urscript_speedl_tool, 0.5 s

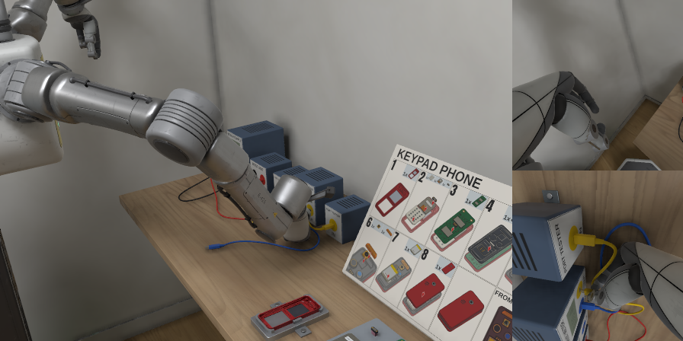R 65 630 1222, 9 16 98, -3 99 -16, 0, tips 17 40 135, 18 57 136, 7 48 68, -11 47 60. L -455 238 1481, 8 100 -3, 12 -4 -99, 10, tips 17 -32 122, 18 -69 123, 7 -47 80, -11 -43 71. Base. Camera 670, -3 38 92, 100 8 0

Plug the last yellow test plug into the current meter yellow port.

speedl(in_tool([0.002, 0.004, 0.001, 0.15, -0.01, 0.09]), a=5) # right
rq_move(255) # right
set_thumb([0.006, 0.025, -0.018]) # right
set_index([0.008, -0.024, -0.022]) # right
set_middle([0.000, 0.000, 0.000]) # right
set_ring([0.000, 0.000, 0.000]) # right
speedl(in_tool([0.000, 0.000, 0.000, 0.00, 0.00, 0.00]), a=5) # left
rq_move(231) # left
set_thumb([0.000, 0.000, 0.000]) # left
set_index([0.000, 0.000, 0.000]) # left
set_middle([0.000, 0.000, 0.000]) # left
set_ring([0.000, 0.000, 0.000]) # left
set_base([0.000, 0.000, 0.000])
